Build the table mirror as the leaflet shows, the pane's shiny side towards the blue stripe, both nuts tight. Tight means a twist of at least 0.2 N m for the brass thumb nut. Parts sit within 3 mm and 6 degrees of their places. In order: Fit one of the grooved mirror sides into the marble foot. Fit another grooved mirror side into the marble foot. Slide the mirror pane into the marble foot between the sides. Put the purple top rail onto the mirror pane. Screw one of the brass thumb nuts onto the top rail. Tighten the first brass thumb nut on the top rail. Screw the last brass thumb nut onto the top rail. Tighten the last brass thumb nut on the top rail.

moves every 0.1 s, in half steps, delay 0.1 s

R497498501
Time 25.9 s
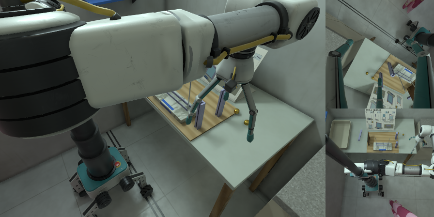C543 R540599345500600500439500579175t500404700i583548700m417548700e470522290

B505500500
B518500500
R500498504 B534500500
B546500500
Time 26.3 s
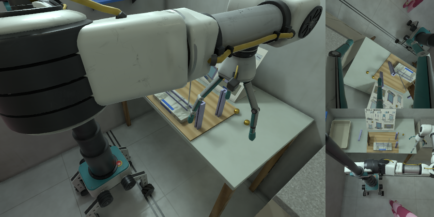C543 R545598349500600500439500579175t500404700i583548700m417548700e475522295

B548500500
B542500500
B528500501
hold
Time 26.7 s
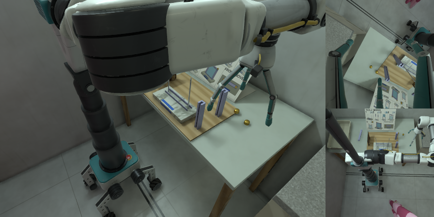C543 R560599361499600500439500579175t500404700i583548700m417548700e489522305

hold
hold
hold
hold
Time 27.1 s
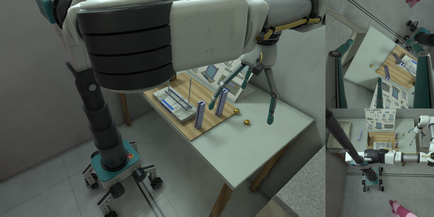C543 R560598360500600500439500579175t500404700i583548700m417548700e489522305

hold
hold
hold
hold
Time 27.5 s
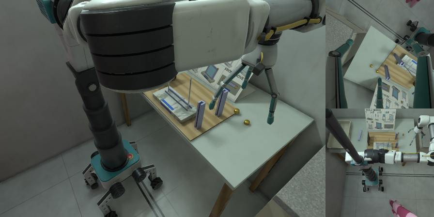C543 R560599360500600500439500579175t500404700i583548700m417548700e489522305

R488498516500486500500t500501500i499500500m501500500
R477498535500468500500t500507500i494497500m506497500
R461502563500442500500t500512500i490494500m510494500
R451506585500420500500t500511500i490494500m510494500
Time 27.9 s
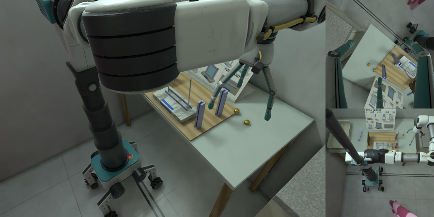C543 R557599365500600500427500568164t500412700i576544700m424544700e490523306

R441514602500404500500t500511500i491494500m509494500
R434522610500396500500t500511500i491495500m509495500
R434536610500392500500t500511500i491495500m509495500
R437550605500390500500t500511500i490495500m510495500
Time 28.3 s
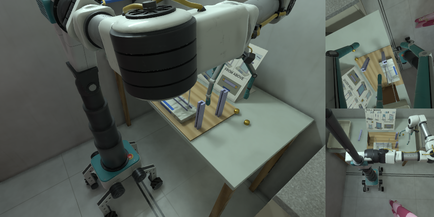C543 R545604385500600499400500507132t500428700i563536700m437536700e498529309

R445568591500392500500t500511500i490494500m510495500
R455582574502398501500t500511500i491494500m509494500
R470586548502418501500t500511500i490494500m509494500
R483576525502442501500t500511500i490494500m510494500
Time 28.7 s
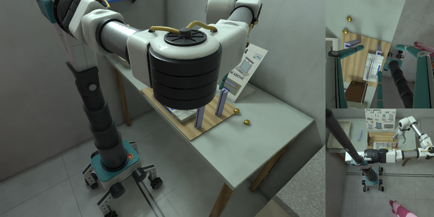C543 R539618397500600500412500452102t500443700i550529700m449529700e507538314

R491550508501468498500t500511500i490495500m510495500
R494526503t500512500i490494500m510494500
R496508500501496498500t500512500i490494500m510494500
Rt500512500i490494500m510494500
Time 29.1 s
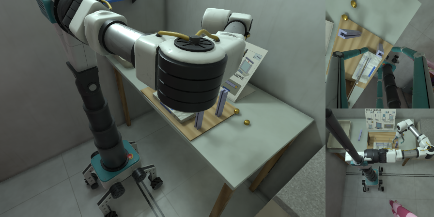C543 R538623397500600500418500443072t500459700i537521700m462522700e508540315

R497498501t500512500i489494500m511494500
Rt500511500i489494500m511494500
Rt500506500i495497500m505497500
Rt500503500i496498500m504497500
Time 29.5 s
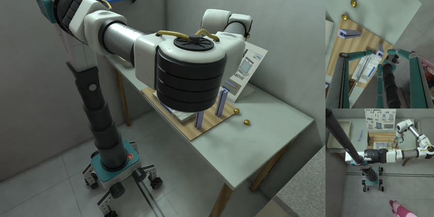C543 R538623397500600500418500443048t500471700i527515700m473516700e508539315

Rt500505498i493496498m507496498
R496496502t500501500i498499500m502499500
R494494503t500499500
hold
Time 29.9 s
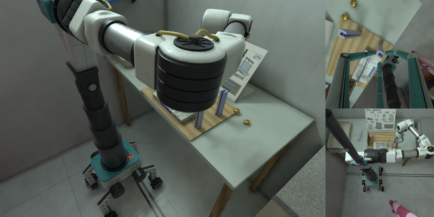C543 R538623398500600500418500443042t500473699i524514700m476514700e508540315

R495496501
hold
hold
R497516501
R496536502499500502500
